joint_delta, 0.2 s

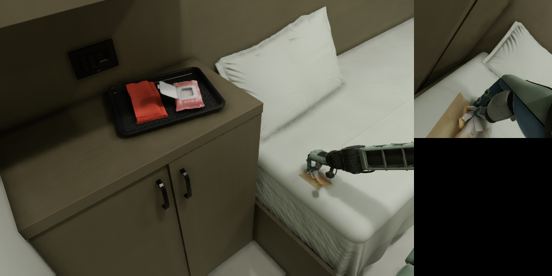R joints 136 69 52 106 31 -1 -105, 280 -744 544, 15 -15 -98, 69 -69 21, 0, tips 12 33 105, 20 39 105, 5 41 107, -9 36 47, -18 35 43. Camera 506 140 1481, 15 -73 -67, -99 -15 -5

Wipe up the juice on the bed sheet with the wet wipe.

R501499492488497515501500t506533481i495486493m498482488r500499500l501499500
